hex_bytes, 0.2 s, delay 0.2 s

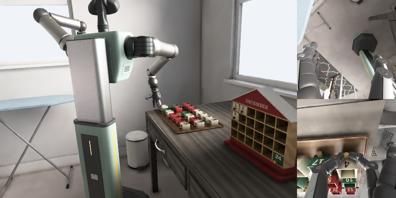R 68 492 1629, 20 98 2, -24 2 97, 7, tips 0 -13 145, 23 93 137, 0 11 146, -23 93 137. L -520 106 1681, 0 100 0, 91 0 -41, 126, tips 0 76 145, 23 -74 147, 0 -74 147, -23 -74 147. Base. Camera 1303, -1 24 97, 100 5 0

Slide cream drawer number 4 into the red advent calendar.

7CE7EE6F6800800800FFF8008008008007C38218008008008007C3821800800800800800800000800800800800800800800800800800800800800800800
